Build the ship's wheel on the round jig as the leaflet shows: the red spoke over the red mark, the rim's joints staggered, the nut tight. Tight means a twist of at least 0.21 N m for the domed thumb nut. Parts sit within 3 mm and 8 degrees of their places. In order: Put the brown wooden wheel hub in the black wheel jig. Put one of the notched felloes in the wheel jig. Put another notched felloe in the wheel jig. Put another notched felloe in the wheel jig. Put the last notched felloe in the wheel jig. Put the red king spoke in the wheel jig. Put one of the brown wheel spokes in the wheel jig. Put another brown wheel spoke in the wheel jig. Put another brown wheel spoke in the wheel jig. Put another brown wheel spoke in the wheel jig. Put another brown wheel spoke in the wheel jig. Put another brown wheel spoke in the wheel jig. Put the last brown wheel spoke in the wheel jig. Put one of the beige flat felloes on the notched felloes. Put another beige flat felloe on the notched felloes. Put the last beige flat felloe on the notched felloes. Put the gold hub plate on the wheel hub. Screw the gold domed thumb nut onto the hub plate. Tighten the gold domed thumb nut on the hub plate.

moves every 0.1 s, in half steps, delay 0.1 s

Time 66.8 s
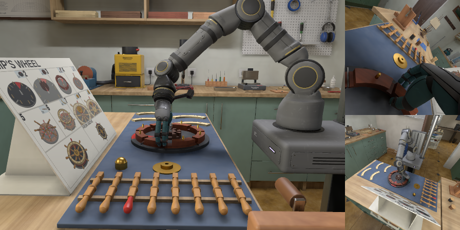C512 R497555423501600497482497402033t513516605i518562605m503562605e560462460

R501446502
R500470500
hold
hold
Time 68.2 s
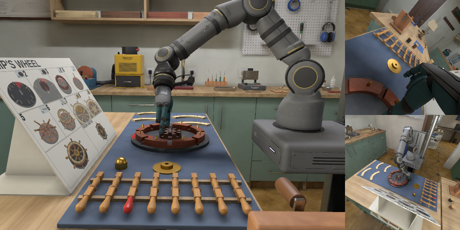C512 R497546423501600497482497402060t513490603i513589604m505537565e564459458

R499498498t500507501i500498501
R497492485500506500500t500511498i499492501
R492488469500514500500t500514493i500489496
R487486442502528499500t500513487i500488492
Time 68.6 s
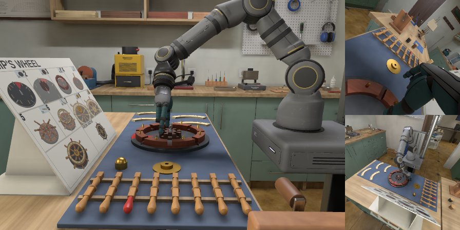C512 R496545422501600497480497402049t513498603i513583605m505537563e564459458

R483490423503540500500t500511489i500489487
R478492407504552499500t500511493i500490490
R478494399504562499500t501510497i501490494
R478496399504568499500t501511499i501490498
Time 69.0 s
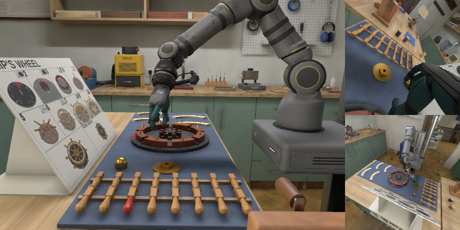C512 R493544407501600499453500412024t513515591i513566592m505537563e566456450

R478500402504572499500t501510500i501489500
R477500405504572499500t500500499i500498500
R477498405503572498500t500505498i501493497m500500498
R477498405503572498500t500496500i501496500m501500500
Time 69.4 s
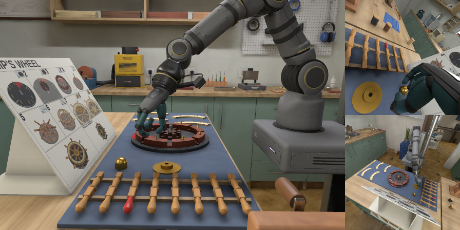C512 R489544390504600501421503438013t514522590i514558591m505537562e568456435

R477502405502572499500t500501501i500497501m500500501
R475510402503572498500t501501501m500500501
R474520400504570499500t501503500
R478536409504562499500t500505498i501493498m500500499
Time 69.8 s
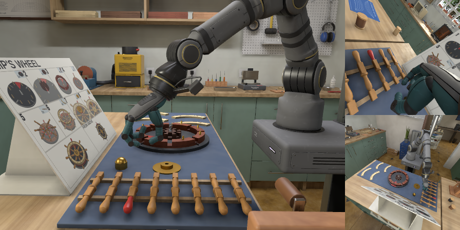C512 R485546374507600500403507475010t515523591i514555592m505537563e572463412

R484550427503552500500t501512495i503487494m500500497
R491556457501536502500t500500501i500501500m499500500
R495550479501522502500t500497502m500500501
R496534495
